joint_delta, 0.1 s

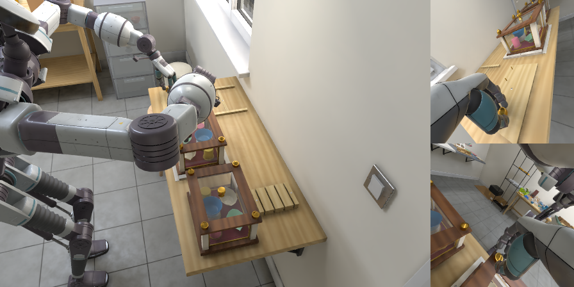R joints 123 33 -106 101 121 -102 -132, 584 -117 189, 0 0 -100, -95 -32 0, 27, tips 21 34 153, 34 82 154, 8 81 154. L joints 90 84 -86 107 98 -36 -29, 608 448 50, 0 0 -100, -74 68 0, 17, tips 22 -39 153, 33 -75 154, 9 -77 154. Torso joints 460. Base. Camera 473 -1040 1067, 19 69 -70, 97 -25 1

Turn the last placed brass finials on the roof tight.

R494498493501487509495499t500500500i500499500m500500500 L515503506571339495742485t500493498i500503500m500503499 B500500500
